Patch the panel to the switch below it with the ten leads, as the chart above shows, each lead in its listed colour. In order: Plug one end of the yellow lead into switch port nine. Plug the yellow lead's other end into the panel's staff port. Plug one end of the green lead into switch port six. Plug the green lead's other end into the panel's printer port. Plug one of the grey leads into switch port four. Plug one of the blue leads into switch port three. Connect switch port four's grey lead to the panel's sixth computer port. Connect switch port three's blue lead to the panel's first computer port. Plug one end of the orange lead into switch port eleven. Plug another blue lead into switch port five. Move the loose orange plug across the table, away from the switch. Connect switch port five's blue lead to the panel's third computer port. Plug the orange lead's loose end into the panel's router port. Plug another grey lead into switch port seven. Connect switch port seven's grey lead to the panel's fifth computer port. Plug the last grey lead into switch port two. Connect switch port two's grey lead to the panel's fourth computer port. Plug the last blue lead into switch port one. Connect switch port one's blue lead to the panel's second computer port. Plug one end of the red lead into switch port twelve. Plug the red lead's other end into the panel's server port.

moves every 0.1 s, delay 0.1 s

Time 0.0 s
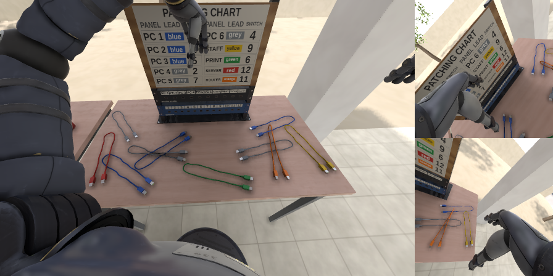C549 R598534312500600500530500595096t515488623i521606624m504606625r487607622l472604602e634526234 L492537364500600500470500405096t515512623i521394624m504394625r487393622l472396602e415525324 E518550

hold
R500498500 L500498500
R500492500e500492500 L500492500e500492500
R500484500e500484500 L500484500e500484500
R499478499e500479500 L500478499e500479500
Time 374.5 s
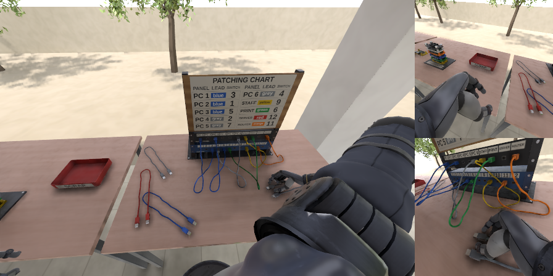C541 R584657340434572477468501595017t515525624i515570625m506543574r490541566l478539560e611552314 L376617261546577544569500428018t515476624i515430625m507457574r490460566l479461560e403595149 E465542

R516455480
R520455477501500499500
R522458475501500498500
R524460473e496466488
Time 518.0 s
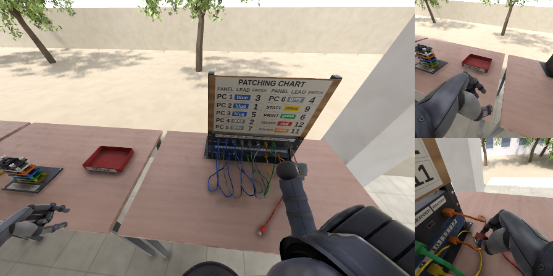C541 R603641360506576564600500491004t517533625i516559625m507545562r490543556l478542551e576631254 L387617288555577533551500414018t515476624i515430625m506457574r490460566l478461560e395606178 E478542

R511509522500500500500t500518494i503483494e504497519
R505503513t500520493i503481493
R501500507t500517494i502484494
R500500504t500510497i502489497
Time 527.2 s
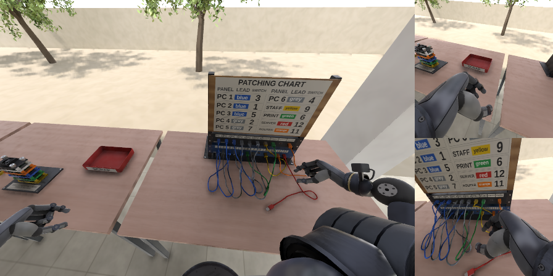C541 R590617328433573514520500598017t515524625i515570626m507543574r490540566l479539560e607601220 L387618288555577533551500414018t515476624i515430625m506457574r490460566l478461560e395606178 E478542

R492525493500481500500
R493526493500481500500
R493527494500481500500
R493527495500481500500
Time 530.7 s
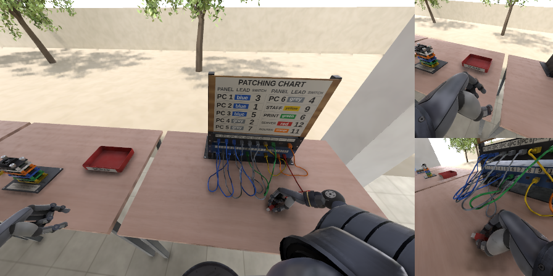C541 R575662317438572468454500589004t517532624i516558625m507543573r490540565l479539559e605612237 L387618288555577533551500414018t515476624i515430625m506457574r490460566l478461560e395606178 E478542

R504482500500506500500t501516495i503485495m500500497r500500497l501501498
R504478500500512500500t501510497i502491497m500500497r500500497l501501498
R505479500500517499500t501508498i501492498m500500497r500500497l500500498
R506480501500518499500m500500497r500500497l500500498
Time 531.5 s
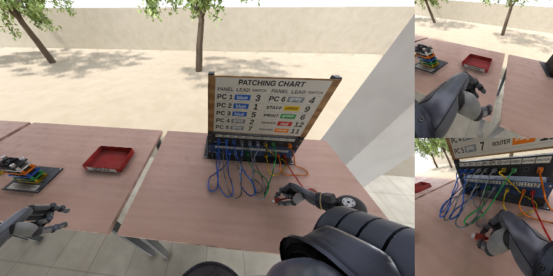C541 R579648319432573493490500599004t516532624i516559626m507544565r491540558l479540553e601609221 L387618288555577533551500414018t515476624i515430625m506457574r490460566l478461560e395606178 E478542

R508484507500518499500
R508484508500518499500
R508485509500519499500t502508498m500501499r500502499l500501500
R507486510500519500500
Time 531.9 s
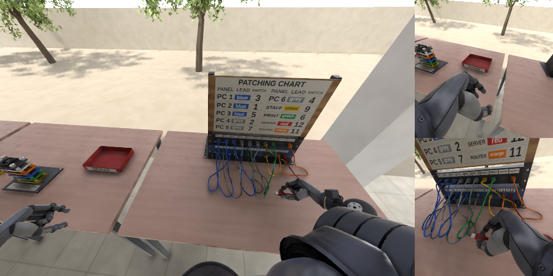C541 R582640323433574512518500598004t516532624i516559626m507545563r490541556l478541551e597608215 L387618288555577533551500414018t515476624i515430625m506457574r490460566l478461560e395606178 E478542

R508486511500518500500
R508487512500518500500
R508488512500519499500
R507489513500519499500
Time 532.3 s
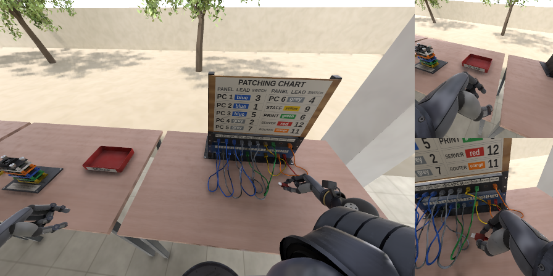C541 R586634329440574530545500590005t516532624i516558626m507546563r490543556l478542551e592610214 L387618288555577533551500414018t515476624i515430625m506457574r490460566l478461560e395606178 E478542

R506489513499519500500e487515511
R506489514499519500500e497510512
R506489514499518499500e503507514
R506489515499518499500e504508517
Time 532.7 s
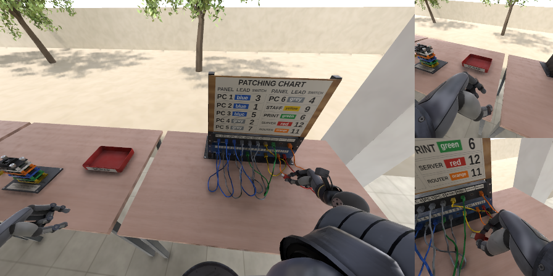C541 R589629335451575545568500573005t516532624i516558626m507546563r490543556l478542551e587616218 L387618288555577533551500414018t515476624i515430625m506457574r490460566l478461560e395606178 E478542

R506490515500519500500e497513523
R505490516500519500500e488520530
R504491516499519499500e483522536
R504491517499519499500t501509498i501491497
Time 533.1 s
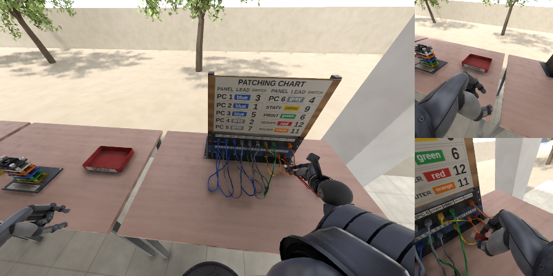C541 R592625342466575557586500551005t516532624i516558626m507546563r490543556l478542551e586622228 L387617288555577533551500414018t515476624i515430625m506457574r490460566l478461560e395606178 E478542

R503492518499519500500t501508498i501492497
R502494519499519500500
R502495519499518499500t501509498i501491497
R502496520499518499500t501508498i501492498
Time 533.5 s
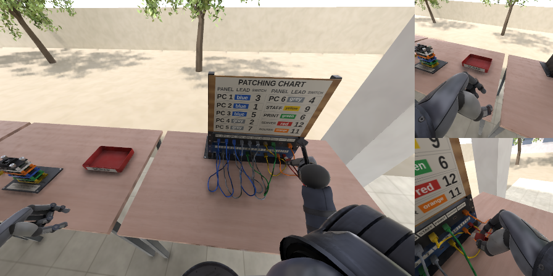C541 R594621350483576563597501525005t516532624i516558625m507546563r490543556l478542551e577630246 L387617288555577533551500414018t515476624i515430625m506457574r490460566l478461560e395606178 E478542

R501498521500518500500e485505541
R500501524500517500500i501492497e487502540
R501504527499514500500e488499537
R502508528
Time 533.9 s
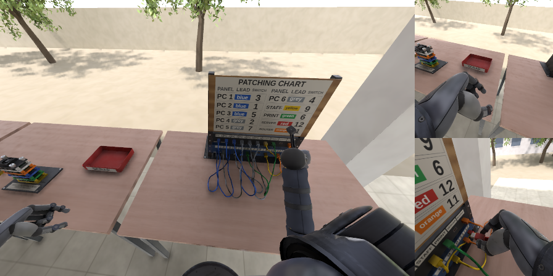C541 R595620360501576565600500498005t516532624i516559626m507546563r490543556l478542551e570632264 L387617288555577533551500414018t515476624i515430625m506457574r490460566l478461560e395606178 E478542

R503510526500502500500
R502507520t501509497i501491497
R501502513t501508498e493499511
R501500507e493500507
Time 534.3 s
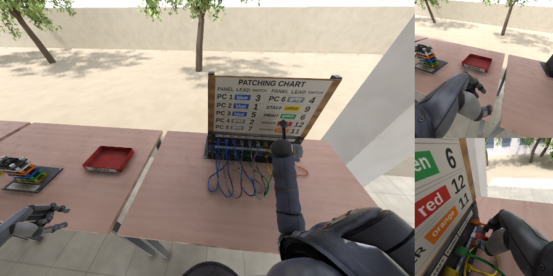C541 R596624371505576564600500491005t517532624i516559625m507546563r490543556l478542551e568631274 L387618288555577533551500414018t515476624i515430625m506457574r490460566l478461560e395606178 E478542

R500500503
R500500501i501492498
hold
hold
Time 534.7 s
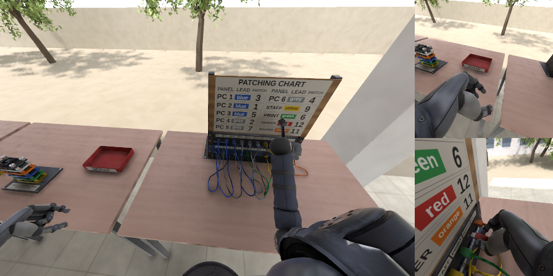C541 R596624373505576564600500492005t517532624i516559625m507546563r490543556l478542551e566631276 L387618288555577533551500414018t515476624i515430625m506457574r490460566l478461560e395606178 E478542

hold
hold
R499500500
R499500503
R500500506
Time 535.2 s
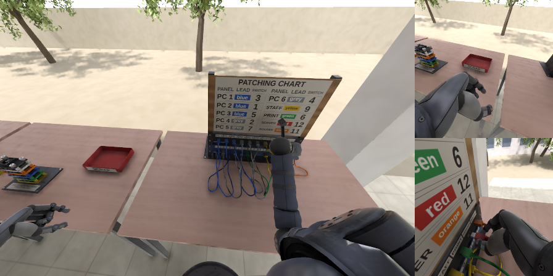C541 R596624373505576564600500492005t517532624i516559626m507546563r490543556l478542551e566631276 L387617288555577533551500414018t515476624i515430625m506457574r490460566l478461560e395606178 E478542

R501499507
R500499507
R500499507
R500499507t501509497i502490496
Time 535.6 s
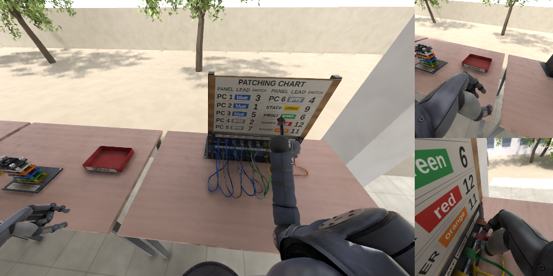C541 R596624376505576564600500491005t516532624i516559626m507546563r490543556l478542551e565631278 L387617288555577533551500414018t515476624i515430625m506457574r490460566l478461560e395606178 E478542

R499500506t502510497i502488496
Rt502512496i502486495 L500500501
Rt503514496i503485494
Rt503516495i503483493
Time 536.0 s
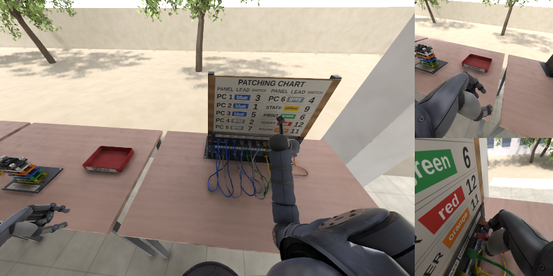C541 R596624377505577564600500491004t515533624i516559625m507546563r490543556l478542551e565630280 L387617288555577533551500414018t515476624i515430625m506457574r490460566l478461560e395606178 E478542

Rt503517494i503481492
Rt502513496i502486495
Rt501504499i501495499
R499500502t500499500i500501500
Rt500497500i500502500
Ri500502500
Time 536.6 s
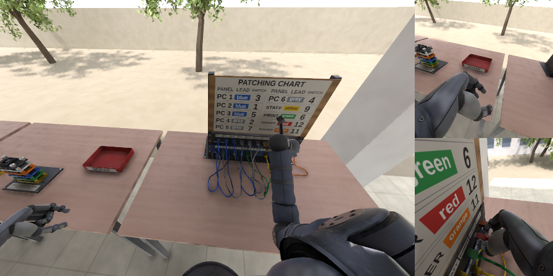C541 R596624377505576564600500491006t515532624i515561626m507546563r490543556l478542551e565630280 L387617288555577533551500414018t515476624i515430625m506457574r490460566l478461560e395606178 E478542

R500500500 L500500501
Rt501500500
Rt500501500i500499499
R500501498
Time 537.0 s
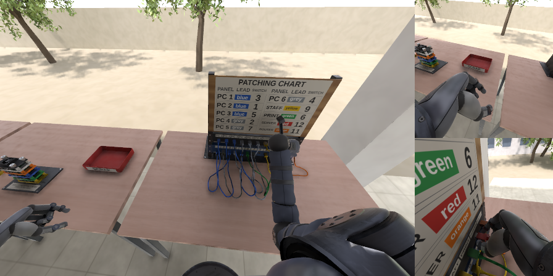C541 R596624377505576564600500492008t516530624i516562626m507546563r490543556l478542551e565630280 L387617288555577533551500414018t515476624i515430625m506457574r490460566l478461560e395606178 E478542

R500502491
R499503485502500499500
R499502488
hold
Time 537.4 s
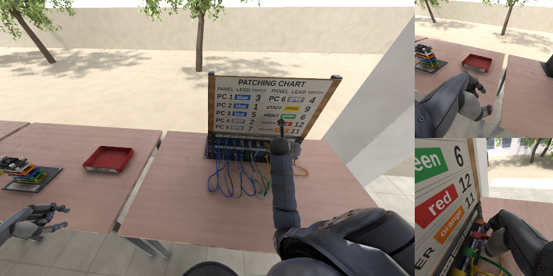C541 R596625373506575566600500492007t515531624i516562625m507546563r490543556l478542551e565631276 L387617288555577533551500414018t515476624i515430625m506457574r490460566l478461560e395606178 E478542

Rt500499500i500502500m500498503r500500503l501498502
Rm500499503r500499504l500499503
Rm500500506r500498507l501498505
Rm500500504l500499504
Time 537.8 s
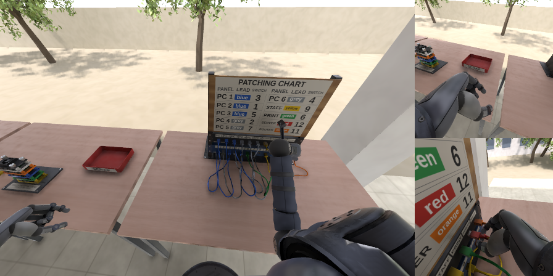C541 R596625373506575566600500492008t515530624i516563625m507544565r490542559l478541553e565632274 L387617288555577533551500414018t515476624i515430625m506457574r490460566l478461560e395606178 E478542

Rt500504501i500497501m499499508r500499506l501498505
R499501501
Rt500504500i500496500
Rt500506500i501494500
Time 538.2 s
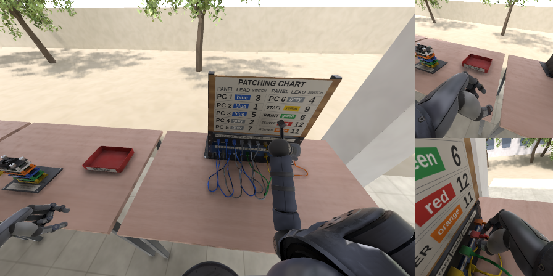C541 R596625373506575566600500492004t515533625i516561626m506543573r490540566l479539559e565632274 L387617288555577533551500414018t515476624i515430625m506457574r490460566l478461560e395606178 E478542

Rt500504500i500498500
Rt500508497i501492497m500500499r500500499
Rt501512495i502487495m500500497r500500497l500500498
Rt502513495i502486495l501500497
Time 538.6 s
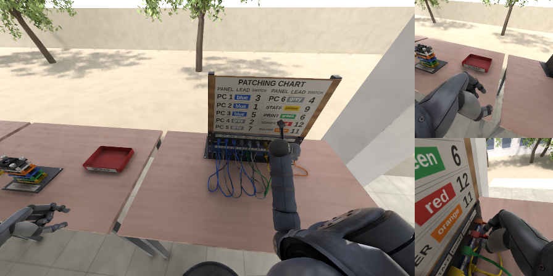C541 R596625373506575566600500492000t514537624i516558625m506543574r490540566l479539559e565632275 L387617288555577533551500414018t515476624i515430625m506457574r490460566l478461560e395606178 E478542

R500499503m500500497r500500497
R499499506t501512496i502488495m500500497r500500497l501501497
R498499510t502513496i502487495m500500497r500500497
R497499514t502514495i502485494m500500497r500500497l500501498
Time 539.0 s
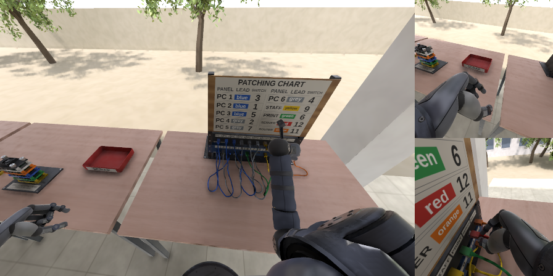C541 R596625374506575565600500491000t514539623i516557625m506544570r490540562l479539555e564632276 L387617288555577533551500414018t515476624i515430625m506457574r490460566l478461560e395606179 E478542

R497499517t503514495i503484494m500500497r500501498l500501498
R496500517t503515494i503482493m500500497e502496511 L499501502
R496500517t504516494r499501498l500501499 L499501502
Rt504517493i504480492m500501498l500501499
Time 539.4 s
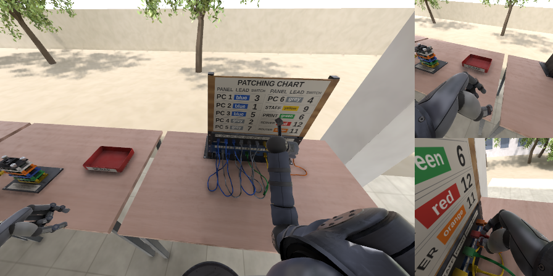C541 R595625377507576564599500490000t513540623i516558625m506544566r490541559l479540553e564631280 L387617289555577533551500414018t515476624i515430625m506457574r490460566l478461560e395607180 E478542

hold
R496500517t504519492i504478491r500501499
R496499519502497500500t502520491i501478490m500500499r500501499l500500499 L500502505
Rt502522491i501478490r500501498
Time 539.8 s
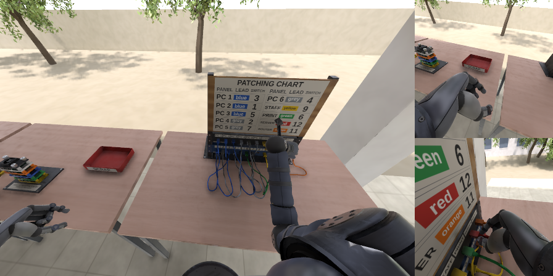C541 R595625377507576564599500489000t514540623i517556625m506545565r490542558l478541552e564631280 L387617289555577533551501414018t515476624i515430625m506457574r490460566l478461560e395607180 E478542

hold
hold
R497501517
Rt505521490i505476489m500500499r500501499
R498501509t504515493i503482492m500500501r500500501l500500501
